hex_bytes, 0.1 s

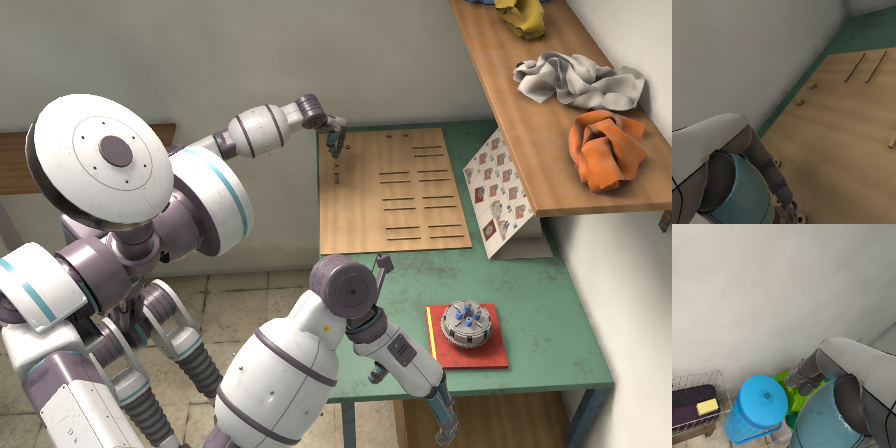R 84 893 508, 0 100 0, 75 0 -66, 119, tips 21 -14 152, 30 130 154, 6 130 155. L -51 1270 1676, -1 100 0, -48 0 -88, 0, tips 21 -46 152, 25 -70 154, 8 -56 79. Base. Camera 1351, -3 69 72, 100 4 0

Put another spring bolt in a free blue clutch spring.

8008008008008008000008008008008008008008008008008A88757E28057FF821FEE800800800800800800800800800800800800
